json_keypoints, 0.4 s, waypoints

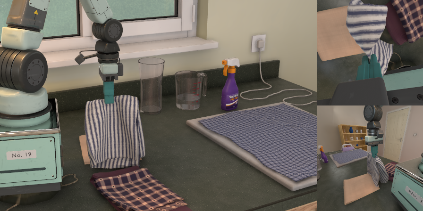R 262 134 223, 0 -5 -100, 1 -100 5, 3. Camera 72 -1424 767, 21 92 -34, 98 -22 2
{"arm": {"points": [262.0, 140.5, 342.7, 261.5, 145.5, 222.3, 261.7, 122.9, 223.5]}}

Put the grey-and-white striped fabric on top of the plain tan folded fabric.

{"arm": {"points": [262.5, 269.7, 241.8, 261.9, 250.5, 122.9, 262.1, 231.1, 127.8]}}
